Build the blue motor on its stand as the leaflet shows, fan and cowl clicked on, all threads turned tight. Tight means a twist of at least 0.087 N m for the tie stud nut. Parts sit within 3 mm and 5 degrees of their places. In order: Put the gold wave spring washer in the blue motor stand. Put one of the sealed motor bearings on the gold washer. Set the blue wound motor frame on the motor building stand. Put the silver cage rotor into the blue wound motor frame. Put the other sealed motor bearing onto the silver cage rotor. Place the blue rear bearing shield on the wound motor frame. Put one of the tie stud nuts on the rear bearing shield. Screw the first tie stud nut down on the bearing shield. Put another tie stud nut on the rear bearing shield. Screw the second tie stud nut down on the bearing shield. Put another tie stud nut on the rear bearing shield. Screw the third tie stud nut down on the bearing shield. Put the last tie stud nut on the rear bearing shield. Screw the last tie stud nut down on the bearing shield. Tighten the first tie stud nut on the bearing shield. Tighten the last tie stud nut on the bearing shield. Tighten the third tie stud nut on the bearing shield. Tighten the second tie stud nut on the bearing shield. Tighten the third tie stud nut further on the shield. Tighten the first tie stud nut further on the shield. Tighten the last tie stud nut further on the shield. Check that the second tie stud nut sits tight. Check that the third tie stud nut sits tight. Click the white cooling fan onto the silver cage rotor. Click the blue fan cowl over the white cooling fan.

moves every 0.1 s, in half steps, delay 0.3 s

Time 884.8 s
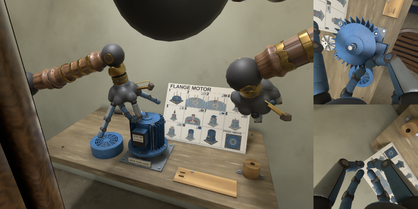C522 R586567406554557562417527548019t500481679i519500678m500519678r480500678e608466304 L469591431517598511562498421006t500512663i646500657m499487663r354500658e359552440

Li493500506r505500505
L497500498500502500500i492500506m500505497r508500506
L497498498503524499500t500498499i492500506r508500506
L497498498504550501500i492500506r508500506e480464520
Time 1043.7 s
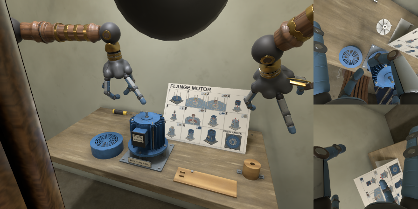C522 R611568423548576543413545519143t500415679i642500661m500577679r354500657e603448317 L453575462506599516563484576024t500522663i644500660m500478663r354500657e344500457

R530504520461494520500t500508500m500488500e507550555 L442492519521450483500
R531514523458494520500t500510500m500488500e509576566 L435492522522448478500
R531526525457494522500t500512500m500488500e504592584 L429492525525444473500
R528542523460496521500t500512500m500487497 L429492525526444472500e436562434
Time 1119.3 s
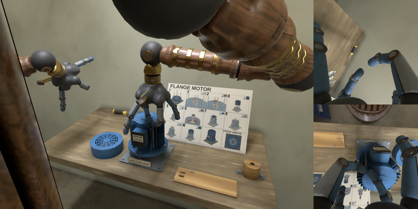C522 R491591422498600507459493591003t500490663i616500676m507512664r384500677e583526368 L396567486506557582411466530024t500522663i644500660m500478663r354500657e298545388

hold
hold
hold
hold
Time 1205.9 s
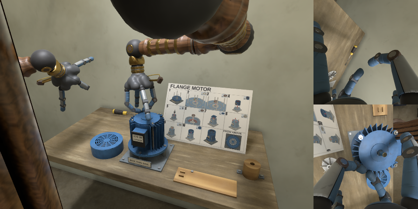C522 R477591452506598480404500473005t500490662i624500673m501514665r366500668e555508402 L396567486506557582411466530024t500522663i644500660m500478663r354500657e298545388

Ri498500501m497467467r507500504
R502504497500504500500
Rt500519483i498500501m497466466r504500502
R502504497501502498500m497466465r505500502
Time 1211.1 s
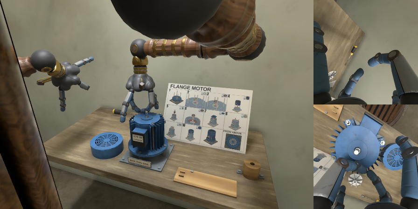C522 R477592451498599488421506562004t500490662i616500677m504513664r385500677e561512396 L396567486506557582411466530024t500522663i644500660m500478663r354500657e298545388

R508500503501506498500t504520481m486464458
R509502508505518496500t504520481
R511502509506526494500t504520481
R511502509506530494500t504521481
R511502509504526493500t500522479m496465462
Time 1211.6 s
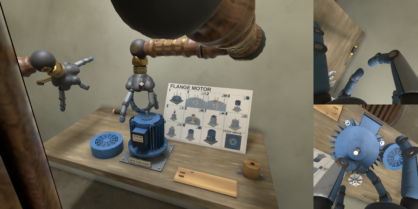C522 R477592451498599488422506563004t500490662i616500677m503513664r385500677e561512396 L396567486506557582411466530024t500522663i644500660m500478663r354500657e298545388

R511502509502516497500
Rt500521479m494466463
Rt500521480m493473472
Rm493473472
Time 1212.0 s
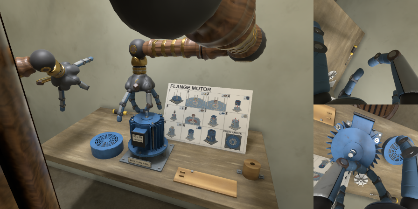C522 R477592451499600491436507576002t500490662i616500677m506512663r385500677e561513396 L396567485506557582411466530024t500522663i644500660m500478663r354500657e298545388

hold
Rt500522480
hold
hold
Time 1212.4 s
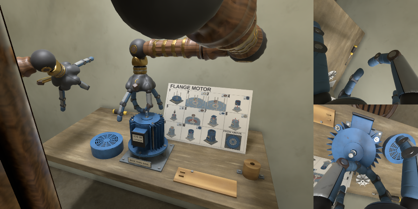C522 R477592451500600491438507578000t500491661i616500677m507504658r385500677e561513396 L396567486506557582411466530024t500522663i644500660m500478663r354500657e298545388

R501500498500500500500
hold
Rm493472470
Rt500521481
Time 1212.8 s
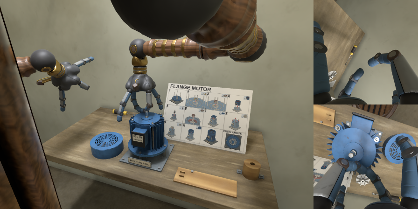C522 R477592451500600491437507578000t500491661i616500677m507504659r385500677e561513396 L396567486506557582411466530024t500522663i644500660m500478663r354500657e298545388

R499498497
hold
hold
Rt500519481m493473469
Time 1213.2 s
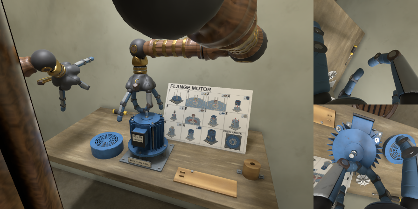C522 R478591451500600491437507578000t500493660i616500677m508504659r385500677e562513396 L396567486506557582411465530024t500522663i644500660m500478663r354500657e298545388

R499498497
Rt500518481m493474469
Rt500517481m493475469
R502498497t500516481
Rt500515482m493476470
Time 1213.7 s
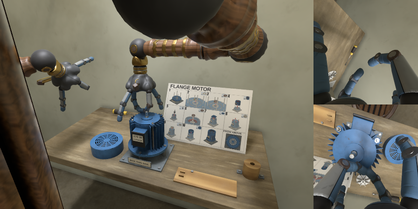C522 R477591450499600491438507578000t500494660i616500677m508504659r385500677e562513395 L396567486506557582411466530024t500522663i644500660m500478663r354500657e298545388

Rt500514483m496477471
Rt500507489i507500497m497486480r493500497
Rt500492499i519500490m498505496r481500490
Rt500479505i524500486m498522505r478500487
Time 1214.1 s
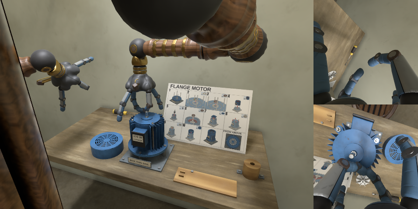C522 R477591450500600491437507578000t500494659i616500677m508504658r385500677e562513395 L396567486506557582411466530024t500522663i644500660m500478663r354500657e298545388

Rt500478507i519500487m498524508r484500489
Rt500487505i514500489m495518508r488500491
Rt500497502m495506504r490500492
Rt500502501m496500502
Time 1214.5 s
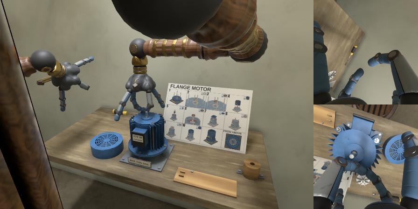C522 R477591450500600491437507578005t500485657i632500668m507510655r368500669e562513395 L396567486506557582411466530024t500522663i644500660m500478663r354500657e298545388

Rt500503500m498498500
Rt500503500m499497500
hold
Rt500502500
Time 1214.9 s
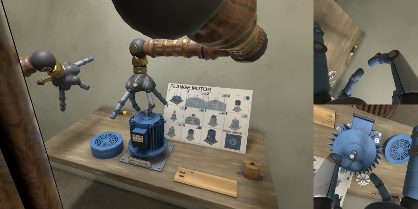C522 R478591450500600491437507578034t500473663i646500658m502527663r355500659e562513395 L396567486506557582411466530024t500522663i644500660m500478663r354500657e298545388

Rm499499500
Rm499499500
Rm500499500
Rt500501500m500499500
Rm500499500
Rm500499500
Rm500499500
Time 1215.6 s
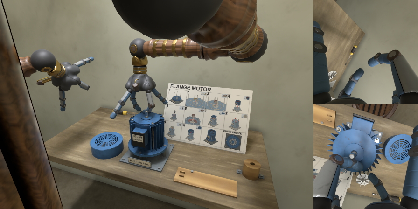C522 R477591450500600491437507578026t500478663i646500658m500523663r354500658e562513395 L396567486506557582411466530024t500522663i644500660m500478663r354500657e298545388

R501500498500496500500t500502500m500498500
R501500503498470503500t500501499m500497498e493482510
R502498508494438508500t500508495i496500504m500488492r502500502e490472515
R502496511491420511500t500501500i499500500m500499499r500500499
R501498506489414509500t500505497i497500503m500492495r502500502
R500498500490412508500t500499503i502500498m500503504r498500498e475488519
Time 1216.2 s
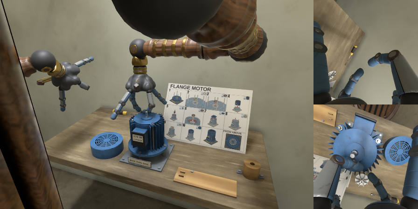C522 R478592451500600490430507571023t500479662i646500657m500521663r354500658e562511396 L396567486506557582411466530024t500522663i644500660m500478663r354500657e298545388

R499498497493408507500t500502499i499500501m500496499r498500498
R499498497494404506500t500498503i501500499m500504504r497500497e471484522
R499500497495400504500i504500496r496500496
R499498497498398506500i505500496e484480513
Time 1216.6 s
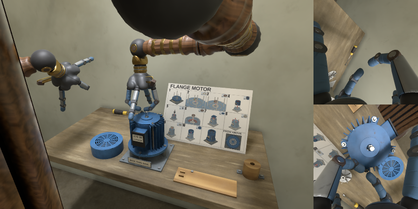C522 R478591452501598482401504515011t500484660i645500659m500514659r357500661e558508400 L396567486506557582411466530024t500522663i644500660m500478663r354500657e298545388

R501498496500396507500i504500496
R501498496501396510500i503500497e506486499
R501498496501400513500i501500499e513486494
R502498497502432511500
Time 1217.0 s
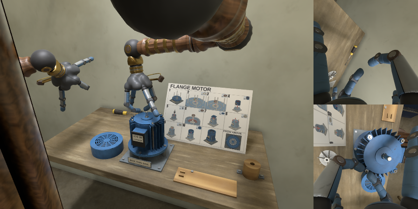C522 R478591452510598483417499444016t500482663i643500660m500517662r357500661e554504403 L396567486506557582411466530024t500522663i644500660m500478663r354500657e298545388

R502500497501472506500
hold
hold
R498498496500498500500r497500497
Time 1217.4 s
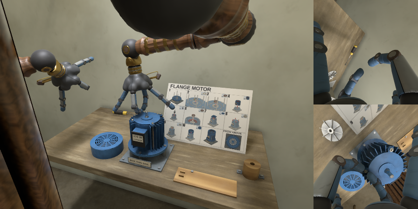C522 R478591452511599492472495404017t500482663i646500657m500518662r357500660e556501402 L396567486506557582411466530024t500522663i644500660m500478663r354500657e298545388

R497498493500494500500r495500496
hold
R501498496502498501500r497500497
hold
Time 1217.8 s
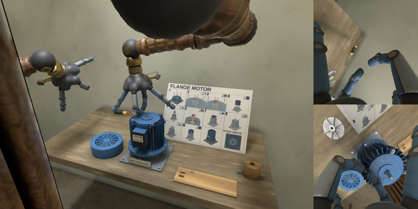C522 R478591452511599492476495403017t500482663i646500657m500518662r357500660e556501402 L396567486506557582411466530024t500522663i644500660m500478663r354500657e298545388

R501498498500500500500
hold
Rt500503500m500498500
Rt500505500m500496500
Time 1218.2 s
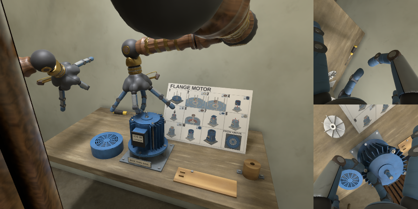C522 R477591452511599493478495403017t500482663i646500657m500518662r354500657e556501402 L396567486506557582411466530024t500522663i644500660m500478663r354500657e298545388

Rt500505500m500495500
Rt500505500m500495500
Rt500505500m500495500
Rt500505500m500495500
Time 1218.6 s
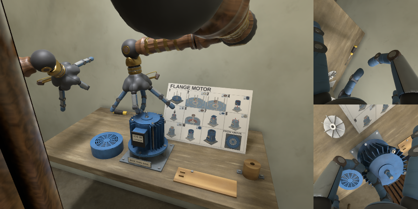C522 R477591452511599492478495403013t500484663i646500657m500516663r354500657e556501402 L396567486506557582411466530024t500522663i644500660m500478663r354500657e298545388

Rt500500499m500499500
Rt500502497i498500502m500496496r502500502
R501502496t500503496i494500505m500494495r507500506
R501500496500504500500i493500506r507500506
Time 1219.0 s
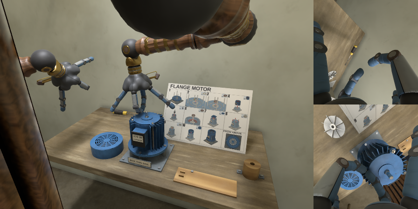C522 R477591452511599492478495403003t500489664i646500657m500512664r354500657e556501402 L396567486506557582411466530024t500522663i644500660m500478663r354500657e298545388

R501500496501510498500t500505497i493500505r508500506
R501500496499512497500i492500506m500493495r508500506
R501500496499512497500i492500506m499492494r508500506
R502500497501512498500t500506496i492500505m499491494r508500505
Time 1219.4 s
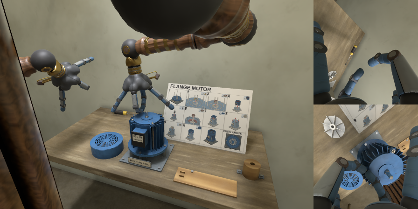C522 R477591452511599492477495403004t500489663i641500662m500512663r359500662e556501402 L396567486506557582411466530024t500522663i644500660m500478663r354500657e298545388

R502500497501512498500i492500505m499490493r508500505
R502500497500508500500i492500505r508500505
Ri492500505r508500505
Ri492500505r508500504
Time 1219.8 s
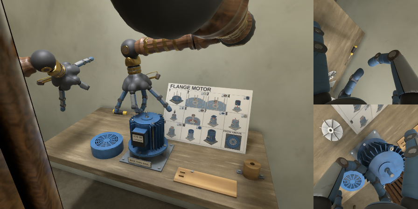C522 R477591452512599491468496405004t500489663i632500668m501512663r368500669e555502403 L396567486506557582411466530024t500522663i644500660m500478663r354500657e298545388

hold
Rr504500502
Ri499500500r504500502
Rt500508494i501500499m498488490r501500500
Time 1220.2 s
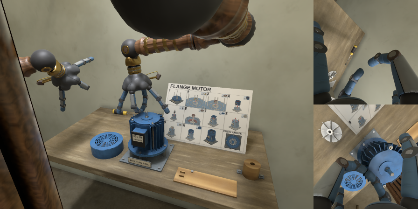C522 R477591452512599491465496406004t500489663i622500674m501512663r378500674e555502403 L396567486506557582411466530024t500522663i644500660m500478663r354500657e298545388

R501500496500502500500t500511492i504500497m498484487r496500498
R501500496500504500500i506500496m498483486r491500495
R501500496500506500500t500512491i507500496r491500495
R501500496501506498500i506500497m498482485r493500496
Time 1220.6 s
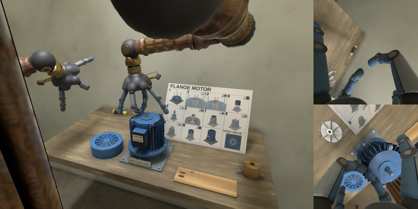C522 R477591452512599491465496406004t500489663i619500676m501512663r383500677e555502403 L396567486506557582411466530024t500522663i644500660m500478663r354500657e298545388

R501500496499506497500t500512490i504500498m498481484
R501500496498506499500t500513490r497500499e491496506
R501500496500506500500m498480482
hold
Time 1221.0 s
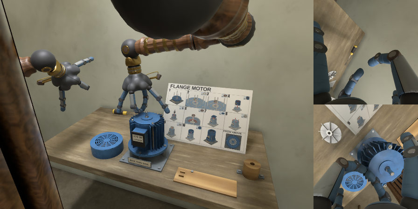C522 R477591452512599491462496408004t500489663i627500671m501512663r374500672e555502403 L396567486506557582411466530024t500522663i644500660m500478663r354500657e298545388

R501500496500504500500t500514489m498478481r501500500
R501500496500506500500
R501502496500506500500t500515488i499500501m499477480r501500500
R501502496500506500500t500515487i498500501m498476479r501500501
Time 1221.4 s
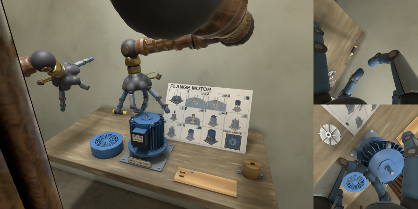C522 R477591452512599490459496409003t500489663i628500671m501512663r371500670e554501403 L396567486506557582411466530024t500522663i644500660m500478663r354500657e298545388

R501502496501506498500t500516487m498476478r502500501
R501502496501506498500t500516486i498500501m499475477
hold
R501502496498504499500t500517485i498500501m498474475r502500501
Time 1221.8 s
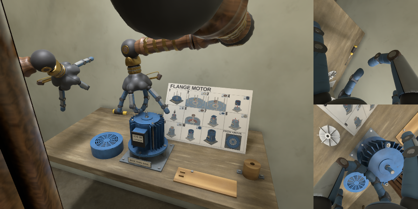C522 R477591452512599489455496411003t500489663i628500671m500512663r372500671e554502403 L396567486506557582411466530024t500522663i644500660m500478663r354500657e298545388

R501502496498506499500
R501502496500506500500t500518484i498500501m498473474
R501502496500506500500i498500501m499472473r502500501
R501502496500506500500
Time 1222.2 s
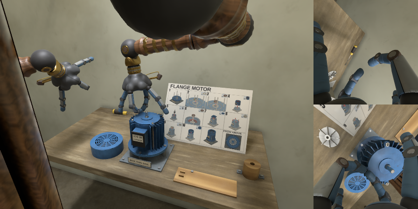C522 R477591452513599489452496412003t500489663i626500672m500512663r374500672e554502403 L396567486506557582411466530024t500522663i644500660m500478663r354500657e298545388

R501502496501506498500t500519483i498500501m499471472r502500501
R501502496501506498500
R501502496500504500500t500520482i498500501m499470470r502500501
R501502496500506500500
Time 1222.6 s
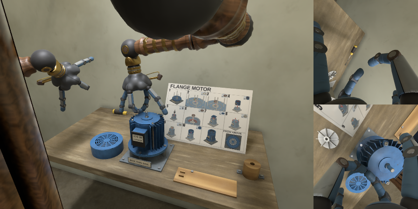C522 R477591452512599488448496414003t500489663i624500673m500512663r376500673e554502403 L396567486506557582411466530024t500522663i644500660m500478663r354500657e298545388

R501502496500506500500t500521481i497500501m499469468r503500502
R501502496500506500500
R501502496500506500500t500522480i498500501m499468467
hold
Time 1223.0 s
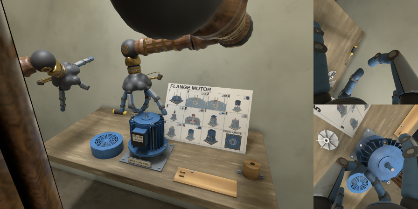C522 R477591452513598488445497416003t500489663i622500674m500512663r378500674e554502403 L396567486506557582411466530024t500522663i644500660m500478663r354500657e298545388

R501502496500504500500t500522479i498500501m499467465r502500501
hold
Rt500523478i498500501m499466463r503500501
hold
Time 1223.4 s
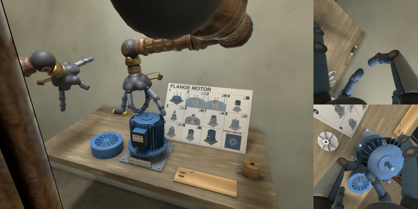C522 R477591452512598487443497418003t500489663i619500675m500512663r380500675e554503403 L396567486506557582411466530024t500522663i644500660m500478663r354500657e298545388

Ri498500501r502500501
hold
hold
hold
